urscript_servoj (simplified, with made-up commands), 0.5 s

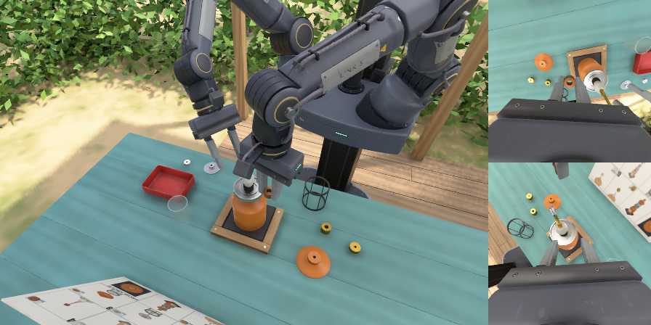R joints 17 36 26 97 -3 37 -67, 532 -98 223, 20 54 -81, 94 -35 0, 44. L joints -21 52 -1 62 -18 74 24, 578 44 249, 0 0 -100, -4 -100 0, 21. Torso joints 540. Base. Camera 894 230 710, -55 -43 -72, -59 81 -4
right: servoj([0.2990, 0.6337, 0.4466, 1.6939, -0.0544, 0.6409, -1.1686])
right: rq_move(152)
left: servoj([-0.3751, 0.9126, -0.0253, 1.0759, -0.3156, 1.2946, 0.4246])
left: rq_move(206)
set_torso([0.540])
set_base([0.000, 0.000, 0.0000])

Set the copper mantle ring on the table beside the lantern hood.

right: servoj([0.3639, 0.6131, 0.5286, 1.7556, 0.0063, 0.6009, -1.2369])
left: servoj([-0.1874, 1.0397, 0.0004, 1.0828, -0.3837, 1.1100, 0.0740])
left: rq_move(216)
